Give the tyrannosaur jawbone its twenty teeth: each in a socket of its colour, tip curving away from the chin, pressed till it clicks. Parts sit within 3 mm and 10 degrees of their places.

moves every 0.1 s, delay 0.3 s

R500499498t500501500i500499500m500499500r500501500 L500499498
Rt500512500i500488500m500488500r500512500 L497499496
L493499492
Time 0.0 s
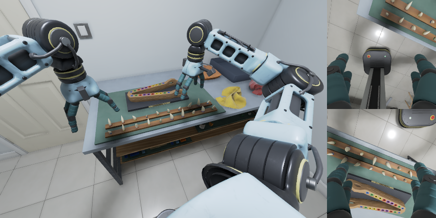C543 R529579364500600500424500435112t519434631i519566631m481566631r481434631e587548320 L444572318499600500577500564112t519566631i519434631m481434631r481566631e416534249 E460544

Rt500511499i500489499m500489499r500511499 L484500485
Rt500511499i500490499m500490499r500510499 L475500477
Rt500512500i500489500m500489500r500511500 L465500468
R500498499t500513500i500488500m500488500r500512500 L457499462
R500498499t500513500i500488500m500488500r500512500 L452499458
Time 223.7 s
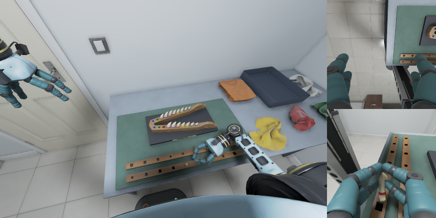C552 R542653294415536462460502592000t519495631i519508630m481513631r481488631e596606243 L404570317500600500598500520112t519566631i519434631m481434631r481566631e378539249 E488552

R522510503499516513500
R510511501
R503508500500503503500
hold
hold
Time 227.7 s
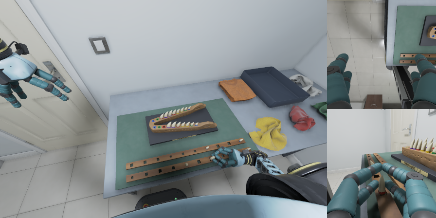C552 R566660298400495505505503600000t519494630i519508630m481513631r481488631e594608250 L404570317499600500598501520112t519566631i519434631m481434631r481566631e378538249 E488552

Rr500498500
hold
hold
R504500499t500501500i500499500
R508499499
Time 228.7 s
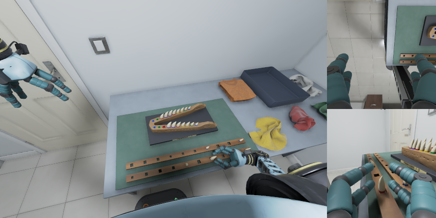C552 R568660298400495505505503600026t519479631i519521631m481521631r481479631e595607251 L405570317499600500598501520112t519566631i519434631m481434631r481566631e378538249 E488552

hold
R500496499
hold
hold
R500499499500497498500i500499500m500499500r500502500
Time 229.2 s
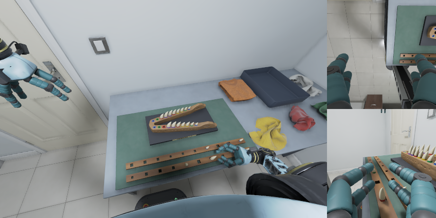C552 R570652298400496505505503600025t519479631i519521631m481521631r481479631e600603244 L404570317499600500598501520112t519566631i519434631m481434631r481566631e378539249 E488552

R500499500501492496500t500503499i500494498m500494498r500507498e507494511
R500499502501484492500t500499500i500499500m500499500r500501500
R500498504502475488500t500504499i500494498m500494498r500506498e516483535
R500497506504465483500t500500501i500502501m500501501r500497501e517478547
R500496507507456479500e513474556
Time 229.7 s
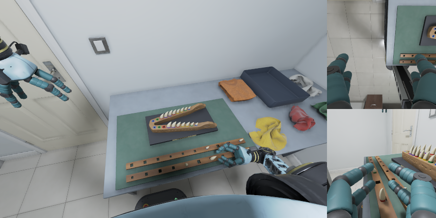C552 R570652298400497501501502600023t519480631i519519631m481520631r481481631e601603245 L404570317499600500598501520112t519566631i519434631m481434631r481566631e378539249 E488552

R498495508512450477500m500503501e507473557
R497494509516446476500e502472555
R494493508521444479500e498474547
R492493508524444482500e496476540
R490493506526444487500e495481531
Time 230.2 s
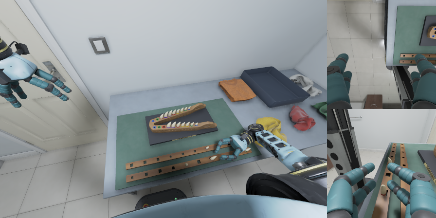C552 R569652300415523452451501587022t519481631i519519631m481518631r481481631e606594264 L404570317499600500598501520112t519566631i519434631m481434631r481566631e378538249 E488552

R488493504528444491500e496486522
R487493502529444496500
R486493500529444501500
R486493497527445507500
R486493495526445511500
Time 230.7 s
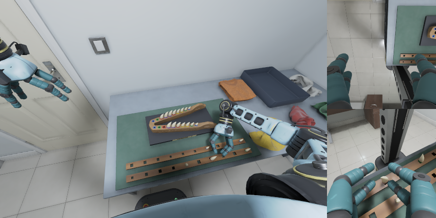C552 R567650302485562423402500520023t519480631i519519631m481519631r481480631e606584280 L405570317499600500598501520112t519566631i519434631m481434631r481566631e378538249 E488552

R487493493524445516500
R489494491521444519500
R492494489517445523500
R494494488513446525500
R496494489509450524500
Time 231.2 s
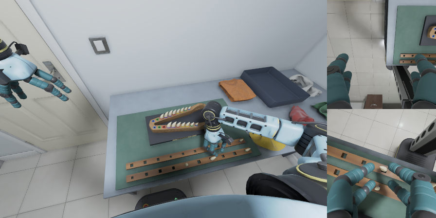C552 R563648302527589465420500440023t519480631i519519631m481520631r481480631e609579280 L405570317499600500598501520112t519566631i519434631m481434631r481566631e379538249 E488552

R498496490505455522500
R500502493502465518500
R501509495500474514500
R501515497499484509500
R501517498499492505500
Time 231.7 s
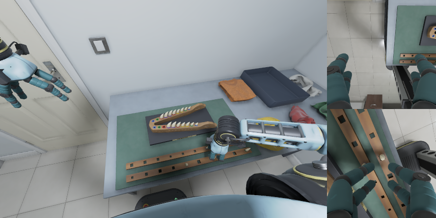C552 R559646299507600499488500401023t519480631i519519631m481520631r481480631e620562270 L405570317499600500598501520112t519566631i519434631m481434631r481566631e378539249 E488552

R500513498500497502500
R500507499500499501500
hold
hold
hold
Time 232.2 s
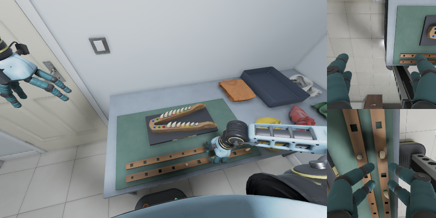C552 R559651298493600499513500401023t519480631i519519631m481520631r481480631e621558267 L405570317499600500598501520112t519566631i519434631m481434631r481566631e378539249 E488552

hold
hold
R501499500
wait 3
R503513497500498503500
R505526495500496507500t500501500i500499500m500499500r500502500
R504532495500496506500t500505498i500494498m500494498r500507498
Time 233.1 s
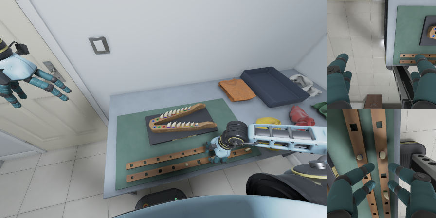C552 R559652298493600499513500401023t519480631i519519631m481520631r481480631e622558267 L405570317499600500598501520112t519566631i519434631m481434631r481566631e378538249 E488552

R502528496t500501500i500499500m500499500r500501500
R500520498t500501500m500499500
R499513499t500503501i500497501m500497501r500504501
R499507499t500505500r500505500
Rt500505500i500495500m500496500r500506500
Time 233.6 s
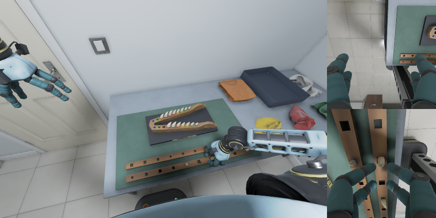C552 R560661297487599498517500401017t519483630i519516630m481517630r481484631e621561267 L404570317499600500598501520112t519566631i519434631m481434631r481566631e378539249 E488552

Rt500505500i500495500m500495500r500506500
Rt499500500i500499500m500495500r500505500
Rt500499500r500506500
Rm500495500r500505499
Rm500495500
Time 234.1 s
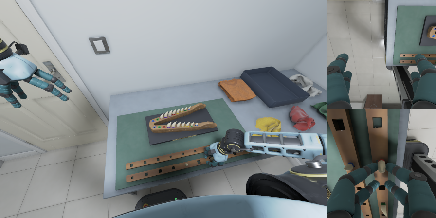C552 R560665297487599498517501401011t519487631i519514632m481513631r481489631e620564268 L405570317499600500598501520112t519566631i519434631m481434631r481566631e378539249 E488552

Rm500495500r500502500
Rt500504498i500494498m500496498r500505498
Rt500508497i500488495m500491495r500511495
Rt500512495i500483492m500486492r500516491
R500498499i500483492r500516491
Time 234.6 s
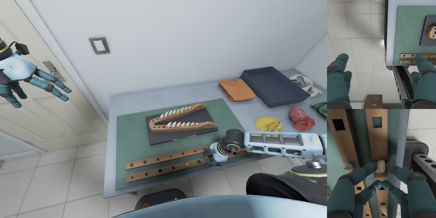C552 R560665297487599498517501401012t519486632i519514632m481507632r481494631e620564268 L405570317499600500598501520112t519566631i519434631m481434631r481566631e378539249 E488552

R500490499r500515492
R499478500
R490461506
R477448514500499500500
R457440527500499499500
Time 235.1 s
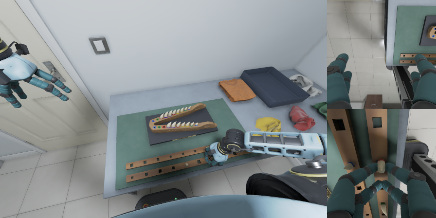C552 R560664297487599498517501401008t519488631i519512631m481506630r481495630e621563268 L405570317499600500598501520112t519566631i519434631m481434631r481566631e378539249 E488552

R439440538500498499500
R427452545500498498500
R422467549500498498500
R420482550500498498500
R420491549501498498500
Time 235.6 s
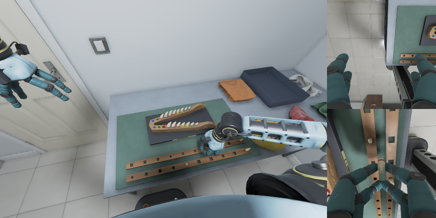C552 R551646303488599498518501402008t519488631i519512631m481506630r481495630e619565272 L404570317499600500598501520112t519566631i519434631m481434631r481566631e378539249 E488552

R420499547
R424505545502499498500
R438517536502499498500
R456528526
R476531514
